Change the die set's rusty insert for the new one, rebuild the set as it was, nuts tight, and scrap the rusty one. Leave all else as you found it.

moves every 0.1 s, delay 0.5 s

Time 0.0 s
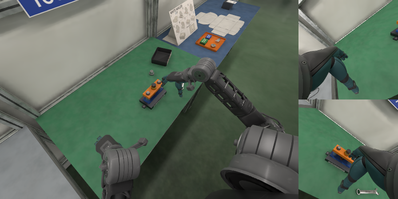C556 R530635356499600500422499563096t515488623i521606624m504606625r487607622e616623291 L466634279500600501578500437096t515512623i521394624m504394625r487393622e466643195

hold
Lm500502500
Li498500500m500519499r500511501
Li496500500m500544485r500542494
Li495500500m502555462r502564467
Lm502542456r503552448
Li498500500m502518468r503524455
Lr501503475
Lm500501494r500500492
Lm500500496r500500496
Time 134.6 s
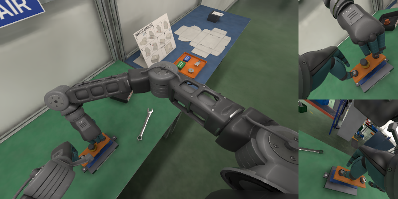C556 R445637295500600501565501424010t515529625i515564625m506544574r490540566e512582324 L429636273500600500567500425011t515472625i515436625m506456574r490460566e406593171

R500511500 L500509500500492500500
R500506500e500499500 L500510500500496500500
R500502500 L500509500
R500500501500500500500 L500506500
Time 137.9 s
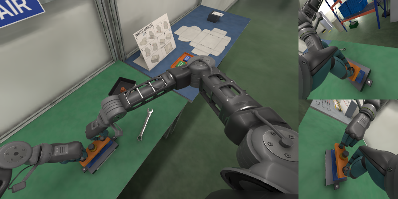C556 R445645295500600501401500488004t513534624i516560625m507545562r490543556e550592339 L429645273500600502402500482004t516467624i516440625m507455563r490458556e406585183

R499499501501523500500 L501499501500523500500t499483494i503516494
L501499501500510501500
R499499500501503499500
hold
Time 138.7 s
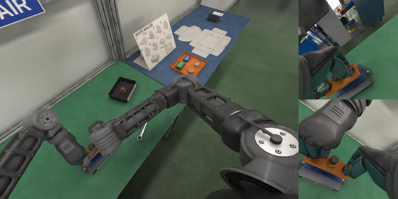C556 R445646295499600501429498570004t515534625i516560625m507545562r490543556e537603331 L429645273501600501427500568004t516466624i516440625m507455563r490457556e415583205

R499499500500477500500t500498500i500502500 L501499501500477500500t501502500i500498500e492500485
R499500501500465499500t500496500i500504500 L501500501500465500500t501503500i500497500
R500500501501456499500 L499500500500457500500
R500500500500451500500e524480512 L499500499500453499500e485504460
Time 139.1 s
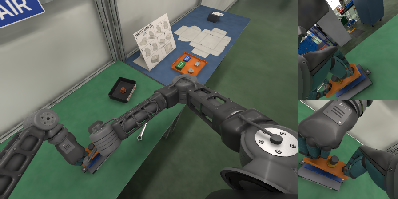C556 R445646295500600501427499568004t515533625i516560625m507545562r490543556e538603331 L429645273500600501426500567004t516467624i516440625m507455563r490457556e414583205

R500500500500453500500i500499500e515476511 L500500499500455499500
R500500501500457500500t500499500i500499500m500499503r500499503e505472509 L500500500500459499500
R500501501500460499500m500499506r500499505e497472507 L500500500500461500500t500501500m500501503r500501503
R500500501499461499500i500501500m500500505r500498506 L500500500500462500500t499501500i499500500m500501505r500501505
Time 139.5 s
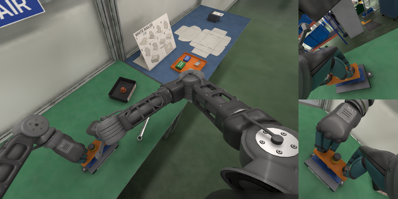C556 R445645295500600501404500529010t515529625i516564625m507545562r490543556e546599336 L429645273499600501404499527009t516470625i516436625m507455563r490457556e410584196

R500500501499461499500t500500499m500500503r500499506 L500501499501463500500i499499500m500501507r500501505
R500500500500461500500m500498504r500499505 L500500499501463499500m500502504r500501505
R500500499500461500500m500498504 L499500500500462499500m500502504r500501505e496486475
R500500499500460500500m500499504e474505492 L499500501500462500500m500500502
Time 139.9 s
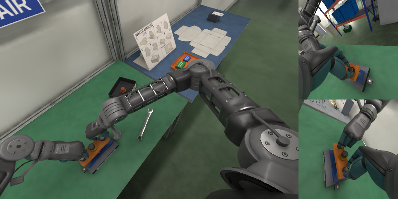C556 R445645295499600502406500466010t515528625i516564625m507544565r490542558e549588339 L429645273500600501406500466010t516470625i516436625m507455563r490457556e405584180

R500499500500461500500r500500501 L500499500500463500500m500500502
R500499500500462500500m499501502 L501499500501464499500m500500502r500500501e500499486
R501501500500463499500 L501501500500465499500m500500502e503521490
R500500500500461499500 L500501500500462500500r500501501e506537493
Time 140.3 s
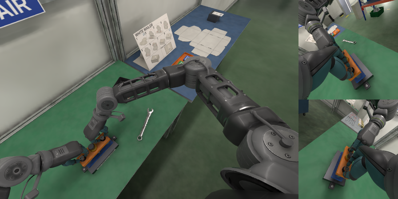C556 R445645295499600501438501421010t515528624i516565625m507542570r490540565e543588338 L429645273500600500437500422010t515471625i515435625m507458570r490459563e403581168

R500500501500457500500m500501501 L499500501500457500500m500499501e508540499
R500501500500453500500 L498500500500453500500m499499501r500500501
R500500499501450500500 L499499500500450500500m499499501
R499500500501453500500e465491477 L499499500500453501500
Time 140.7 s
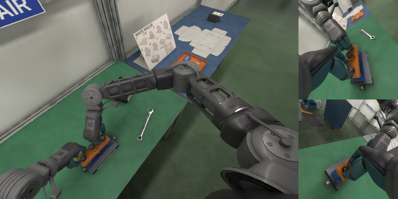C556 R445645295499600501490501401011t515528624i516565625m506543573r490540566e531590334 L429645273500600500484500401010t515471625i515435626m507458572r490459565e403581162

R500500501501462499500 L500500500500462501500
R500500501501475499500e483489488 L500500501500475501500m500500501
R500500500500488500500 L500500500500488501500
hold
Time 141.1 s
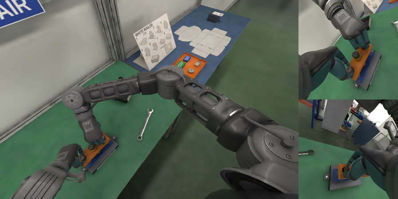C556 R445645295499600500553501415011t515528624i516565625m506544574r490540566e515589325 L429645273501600500548499412010t515471625i515435626m506457573r490460566e406594166

L500501500499500500500
hold
hold
R500500500500501500500t500504500i500495500 L500500500500501500500t499494500i500505500
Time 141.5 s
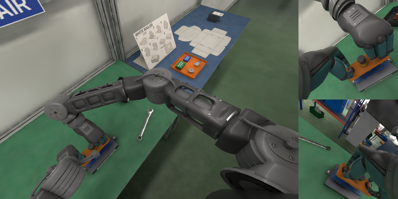C556 R445645295500600500582500443011t515528624i516565625m506544574r490540566e508585320 L429645273500600501578501438010t515471625i515435626m506457574r490460566e408598174

R500501500500502500500 L500500500500502500500
R500501500500503500500i500495500 L500500500500503500500t500494500i501506500
R500500500500505500500t499501500i500495500 L499500500500505500500t500500499i500506500
R500500500500509500500t500504499i501494498 L499500500500509500500t501494498i501505498
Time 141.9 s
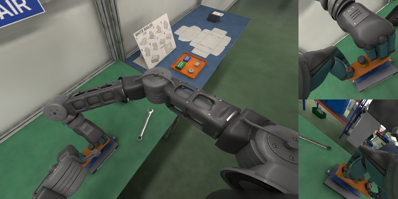C556 R445645295500600500582500443011t515528624i516565625m506544574r490540566e508585320 L429645273500600500578500438010t515471625i515435626m506457574r490460566e408598174

R500500500500514500500t501511497i502488496m500500497r500500497 L500501500500514500500t501487496i502510496m500500497r500500497
R500500500501526500500t502516494i503484493 L500501500500526500500t501480494i503515494
R500500500501537500500t502516495m500500497r500500497e526503519 L500500501500537500500t501480494i503516494m500500497r500500497
R500500500500544501500t502516495i502484494m500500497r500500497 L500500501500544500500i502516494m500500497r500500497
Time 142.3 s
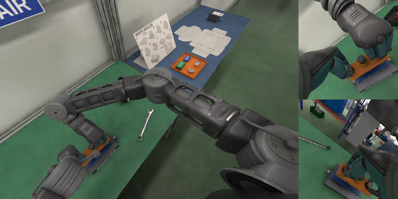C556 R445645295500600500579500439006t515531624i515561626m506544574r490540566e508585320 L429645273500600500575500434006t515469625i516440626m506457574r490460566e408597173

R500499501499547501500t503517495i502485495m500500497e538503524 L500500501500546500500m500500497r500500497e494477483
R500499501499545500500t504517495m500500497r500500497 L500500501501544499500m500500497r500500497e492465492
R499500501500540500500m500500497r500501497 L500500501501539499500m500500497r500500497e493464502
R500500500500538501500 L499500501500536500500
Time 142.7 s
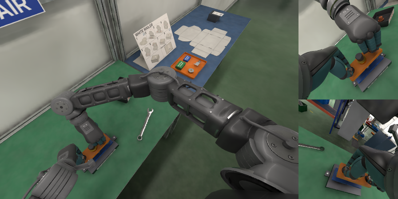C556 R445645295500600501553501415004t514532624i516558625m506544571r490540563e515587325 L429645273500600500547500412004t515467625i517441625m506457572r490460563e406594166

R501500500500537501500m500500497r500501497 L500500501500536500500m500500497r500499497
R500500501500537500500 L500500501500536499500
R500500500500537500500m500500497r500501498e525491510 L500500501500537499500m500500497e501503518
R500500500500538500500 L500500501500537500500r500499499
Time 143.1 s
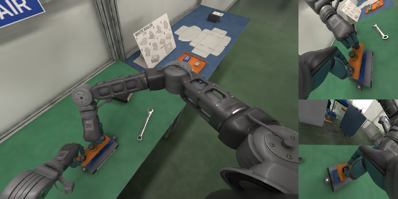C556 R445645295500600501492501400004t515532624i516559625m506544568r490541559e530587334 L429645273500600500487500401004t516467625i516441625m506456568r490459560e404582162

R500500500500538500500 L500500501500538500500
R500500500500538501500e517498504 L500500500500538500500t499482494m500499498r500499499
R500500500500538501500e515515500 L500500501500538500500
R500500500500539500500e511532495 L500500501499538500500
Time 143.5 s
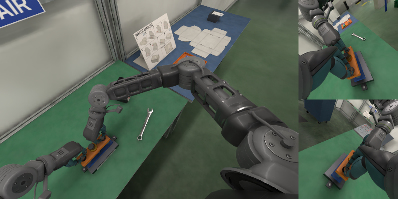C556 R445645295500600502442501419004t514532624i516559625m506544565r490542556e542586338 L429645273500600501440500420004t516467625i516441625m506456565r490459557e404582167

R500500501500543500500e505540490 L500500501499541500500
R500500501500548500500 L500500501499546500500
R500500501500551500500 L500500501500549500500e515495545
R500500501501552500500 L500500501500550501500
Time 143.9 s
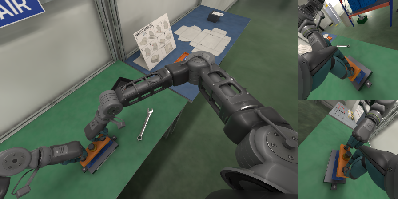C556 R445645295499600501408500461004t514533624i516559625m506544563r490542556e549586340 L429645273500600502407500463004t517467625i516440625m506455563r490457556e405585178

R500499501501545500500 L500500501499543501500
R500499501501534500500 L501500501499533501500
R500499500501520500500 L501500501499520501500t498484494
hold
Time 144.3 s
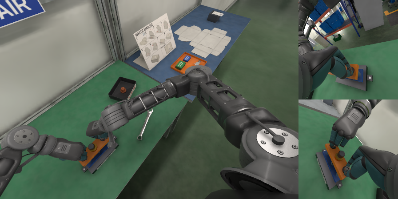C556 R445646295500600500403500526004t514533624i516559626m506544563r490542556e547599336 L429645273501600502403501526004t517466625i516440625m506455562r490457556e410585195

Rt505516495m500501499r500501500
hold
Rt504514496i502486495 L501499501500500500500t499486495i503515494
R500500500500496500500t501506498i501494498 L501499501500496500500t499494498i501507498
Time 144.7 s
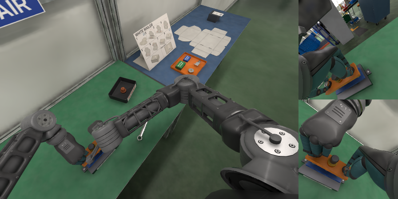C556 R445646295499600501428499569004t515533624i516559626m506544563r490542556e538605331 L429645273501600501426500568004t516466624i515440625m506455562r490457556e415583205

R499500500500491500500t499499500i500501500m500499501r500499500 L501500501500491500500t500501500i500499500e497498495
R499500500500480499500t499497500i500503500 L501500501500480500500t500503500i499497500
R500500500500467499500t499497500i499504500 L501500501500467500500t500504500i499496500
R501500501500457500500i500503500e528482515 L500500499499456500500e485505466
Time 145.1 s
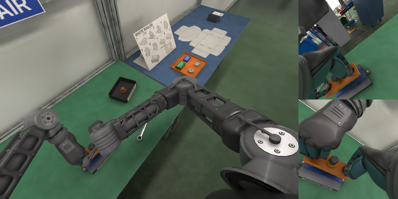C556 R445646295499600501428499570004t516533624i516559626m506545563r490543556e538605330 L429645273501600501427500569004t515466624i516440625m506455562r490457556e415583206

R501500500500450500500 L500500499500450500500
R500500500500450500500i500501500m500500501r500500501e517475512 L499499500500450499500m500500502r500501502
R499500499499454500500m500499503r500499504e507475509 L500500499500454499500
R500500500499457500500m500497504r500499505e498470508 L500500500500457500500m500503504r500501505
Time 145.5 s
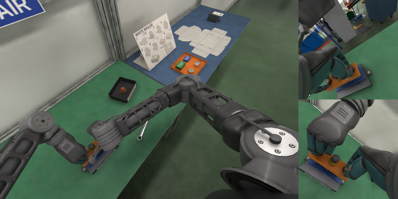C556 R445646295500600501412500547009t515529624i515562626m507544564r490542556e543602333 L429645273500600501411500545008t515469624i515436626m506455562r490457556e412584200

R500500501499459500500t501500500m500500506r500499505 L500500500500459500500m500500505r500501505
R500499502500461500500m500500505r500499505 L500500500501460499500m500500504r500501506e495493467
R500500499500462499500m500500504r500499505 L500500499501462499500m500500503r500501505e495483472
R500500499500463500500m500500502 L500500499500463500500m500500502
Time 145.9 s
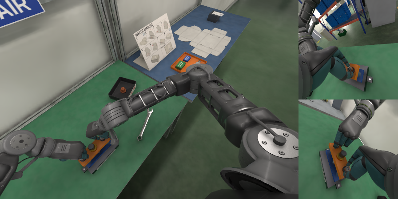C556 R445646295500600502402500480010t514529624i515565626m507544565r490542557e550593338 L429645273500600501403500477011t515471624i515435626m506455564r490458557e406585183

R500500500499463500500m500500502 L500500500500464500500m500500502
R500499500499464500500 L501500501501464499500m500500502r500500501e499491486
R500500500500465500500m500501502 L500500500500465499500m500500502e501506489
R500501500501465500500 L500500500500465500500m500500502e503522491
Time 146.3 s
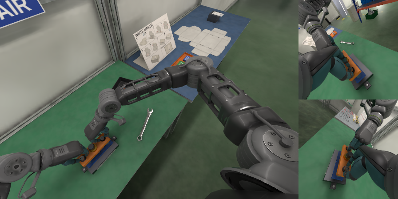C556 R445646295499600502429501430010t515529624i515565626m507543571r490540564e545588339 L429645273500600501431500427011t515471624i515434626m506457568r490460564e404581169

R500500500501462500500 L500501501500461500500m500500502e506536494
R500500500500456499500m499500501 L500500501500455500500m500500502e508541502
R500500500500451499500 L499499500500449500500m500500502
R500501500501448500500e457492475 L498499500500446501500
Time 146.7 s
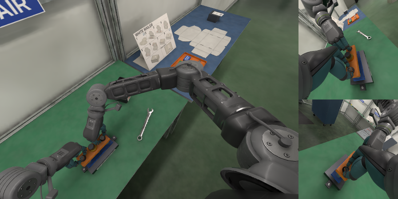C556 R445645295499600500473500404010t515529624i515565626m507543573r490540566e536590335 L429645273500600500476500403010t515471624i515434626m506457571r490460566e403578163

R500500500501451500500 L498499500500449501500m500499502
R500499501501461500500 L500500501500460501500
R500500501500473499500e484489488 L501501500500473501500
R500501500500487499500 L500500500500487501500
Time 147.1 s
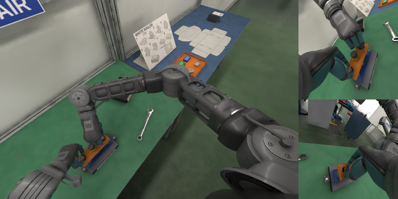C556 R445645295500600500534500406010t515529624i515565626m506543574r490540566e520590328 L429645273501600499538499407010t515471624i515434626m507457573r490460566e406592164

R500500500501496500500 L500500500499496500500
hold
hold
R500500500500502500500t500504500i501494500 L500501500500501500500t500495500i501506500
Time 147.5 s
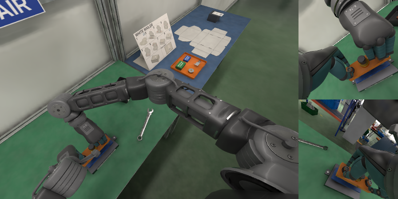C556 R445645295500600500580500440010t515529624i515565626m506543574r490540566e509586320 L429645273500600501583500444011t515471624i515434626m507456574r490460566e409599176

R500500500500503500500 L499501500500503500500
R500501500500505500500i500494499 L500500500500506500500i501506500
R500501500500510500500t500501500i500497499 L500500500500510500500t500501500i501506500
R500500500500521500500t501507498i501492497m500500499r500500499 L500500500500521500500t500494498i501507498m500500499
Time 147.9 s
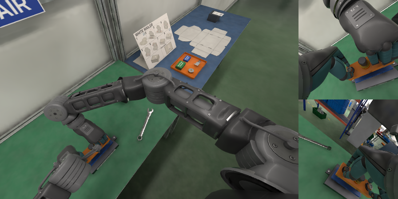C556 R445645295500600501582501443010t515529624i515565626m506543574r490540566e508585320 L429645273500600500585500447011t515471624i515434626m507456575r490460566e409599177

R500500500500533500500t501513496i502486496m501500497r500500497 L500500501500533500500t501487496i502512495m500500497r500500497
R500500500500544501500t502517494i503483494e531504522 L500501500500544500500t502481494i503517493e493483470
R499500500500549501500m500500497r500500497 L501500500500550500500t501482494m500500497r500500497
R499500500500547500500t502517495m500500497r500500497 L501500500501548500500m500500497r500500497e492468482
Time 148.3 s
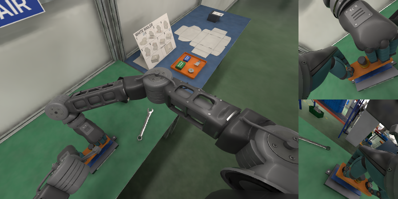C556 R445645295500600501577501436006t515531624i516560626m506543574r490540566e509586321 L429645273500600500580500440006t515469625i516440626m507456575r490460566e408598175

R500500500499543500500i502483494m500500497 L501500500501544499500m500500497r500500497e491459493
R500500501500540501500m500500497r500500497 L500500500500540499500m500500497r500500497e493459504
R500500501500537501500 L500500501500537500500e496472508
R500500500500534500500t503517494m500500497r500501497 L500500501500535500500m500500497r500499497
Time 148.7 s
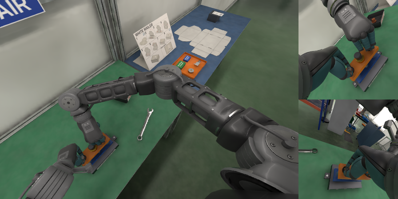C556 R445646295500600501529501404003t515532624i517559625m507543571r490540563e521588329 L429646273499600499533499406004t516467624i517441625m507456572r490460563e406592164

R500500500500534500500e526492510 L500499501500535499500
R500500501500536501500 L500499500500537499500m500500497r500499498
R500500501500539501500t504517494m500501497r500501498 L500499501500540500500e502510522
R500500501500540500500 L501500501500540500500m500500497r500499499
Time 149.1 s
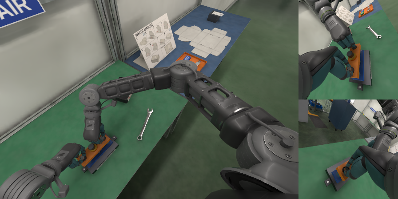C556 R445646295500600501471501404004t514532624i516559626m506543568r490540559e535588336 L429646273499600500475500403004t515467624i517441625m507456568r490460560e403577164

R500500500500538500500e514503502 L501499501500540500500
R500500500500537500500e513521498 L501499500500539500500
R500500500500541500500e508537492 L500500500500541500500
R500500501500547500500e501541488 L500500500499547500500
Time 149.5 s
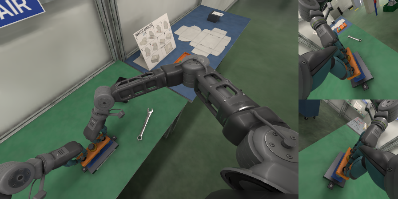C556 R445645295499600501427500432004t514533624i516559626m507544565r490542557e545585339 L429645273500600501430500429004t516467624i517441626m507456565r490459557e403580170

R500500502500552501500 L501500500499552501500
R500500502500554501500 L501500501500554501500
R500499501500550500500 L500500501499550501500e518495542
R500499500500539500500 L500499501499540501500
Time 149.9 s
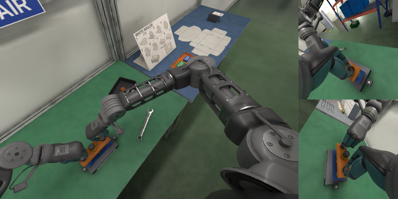C556 R445646295500600501402500481004t514533624i516559626m507544563r490542556e550592339 L429645273500600502402501479004t516467624i517441626m507456563r490458556e406583183

R500499501501526500500 L500499501499526501500
R500499500501513499500 L500500500499512500500
hold
L501499501500501501500
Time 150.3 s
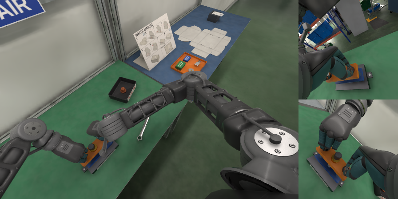C556 R445646295499600501414499551004t515533624i516559626m507544563r490542556e543604333 L429645273501600502413500550004t517467624i517440626m507456563r490458556e412582201

hold
hold
hold
hold
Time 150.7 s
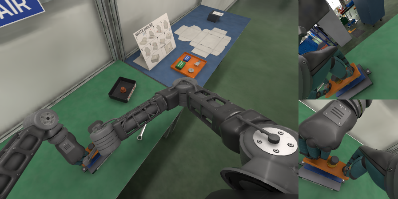C556 R445646295499600501429498570004t515532624i516559626m507544563r490542556e538606330 L429645273502600501427500568003t517467624i517440626m507456563r490458556e415581206

R500499501
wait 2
R500499501500495500500t502509498i501491497r500501500 L500500501499495500500t500491498i500510497m500499500
R500499500500488500500t500501500i500499500r500501500 L500500501499489500500t500499500i500501500m500499500
R500499500500476500500t500498500i500502500r500499500e517488511 L501500501500477500500t500502500i500498500m500501500e492502484
R500499500500465500500t500496500i500504500r500499500 L501500500500465501500t500504500i500497500m500501500
R501500500500456499500 L500500500500455500500
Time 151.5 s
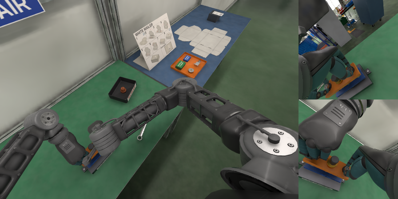C556 R445646295500600502429499570004t515532624i516559626m507544563r490542556e538606330 L429645273501600501427500569004t517467624i517440626m507456563r490458556e415581206

R501501499500451499500 L500500499500451500500e484505457
R500500500499451500500t500501500e516476512 L500500499500452500500
R500500500499453500500i500501500m500500501r500500501e504465512 L500500499500454499500e488497457
R500500501499456500500i499502500m500498504r500499505e494464509 L500500500500456499500i500499500m500500503r500501503
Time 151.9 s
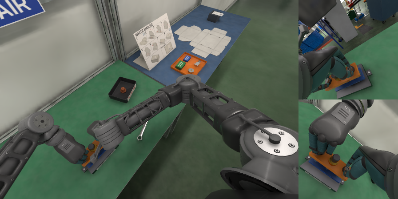C556 R445645295500600502410499544008t516530624i516562626m507544563r490542556e544602334 L429645273500600501410500543007t517469624i517437626m507456563r490458556e412582200

R499499501499459500500m500499507r500498506 L500499500500459500500t499500500i499499499m500501506r500501505
R500500501499461500500i499500499m500500505r500498506 L500500500501462500500m500500509r500501505
R501500499500462500500m500500503r500500505 L500500499501463499500r500501506e496487474
R500500499500463500500m500500502r500500504 L500500499500463499500
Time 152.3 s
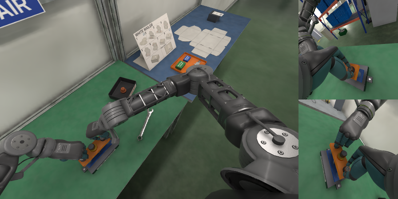C556 R445646294500600502403500476010t515529624i516564626m507544563r490542556e550592339 L429645273500600501403500475010t516471624i516436626m507456563r490458556e406583182

R499500500500463500500t500499500m500500502 L500500500500463500500m499500502e498479487
R500500500500465499500m500500502 L500500501501465500500
R500500500500466499500m500500502 L500500500500467500500r500500501e500498491
R500501500500466500500m500500502 L501501500500467499500m500500501e501518490
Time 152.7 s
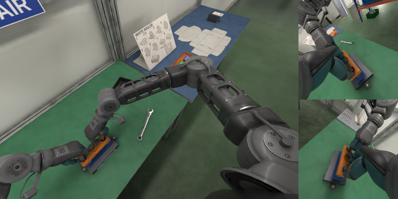C556 R445645295499600501431500427010t516529624i515565625m507543569r490540563e545588339 L429645273500600501432500426010t515471624i515435625m507457571r490459562e403579169

R500500500500463500500m499500502 L500500500500463500500e504537492
R501500500500460500500 L499500501500459500500e506543497
R500500500501455500500m500501502e462489481 L498499501500454500500
R500500500501451500500m500501501 L499499501500450500500
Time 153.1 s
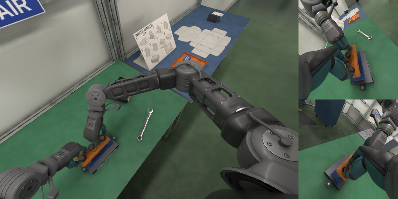C556 R445646295500600501476501403010t515528624i515565625m507543571r490540565e535590335 L429646273499600500477500403010t515471624i515435625m506457573r490460565e403574165

R499499501501456500500 L499499501501455501500
R500500500500465499500e475492482 L500500500500464501500
R500500500500478499500 L500500500500477501500
L500500500
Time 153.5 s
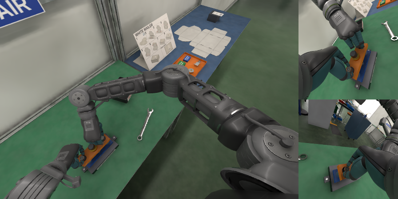C556 R445646295499600500533500406010t515528624i515565625m506543573r490540565e520589328 L429646273501600499534499406010t515471624i515435625m506457573r490460566e405588164

R500501501501498500500
hold
R500500500t500501500 Lt500499500
R500500500500501500500t499505500i500496500 Lt500495500i500504500
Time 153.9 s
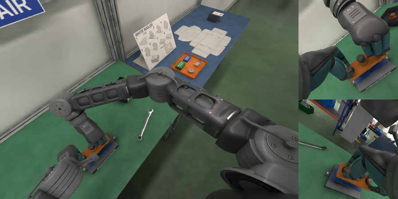C556 R445645295500600500576500435011t515528624i515565625m506544574r490540565e509586321 L429645273500600501576500436010t515471624i515435625m506457573r490460566e407593174

R500500500500502500500 L500500500499501500500
R500500500500503500500t500505500i501496500 L500500500500503500500t499498500i500504500
R500500500500504501500t500499500i500496500 L499500501500504500500t499501500i500504500
R500500499500507501500t500501500i500499500 L499501500500507500500i501504500
R500500500500511500500t501508498i501494498m500500499 L500500500500511500500i501505500
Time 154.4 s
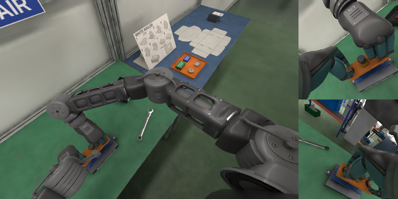C556 R445645295500600501577500436010t516529624i515565625m506544574r490540565e509586321 L429646273500600500577501437009t515471624i515435625m506457573r490460566e407593174

R500500500500521500500t501515496i502489496m500500497r500500497 L500500499500521500500t500494499i500503499
R500501500500533500500t502519494i502484494 L500501500500533500500t501487497i501509497m500500498r500500498
R500501500500542500500i502485494m500500497r500500497e531504521 L501501500500542499500t502481494i503515494m500500497r500500497
R500500500500545500500t503518494i503485495m500500497r500500497 L501500500500546499500t502481494i503516494m500500497
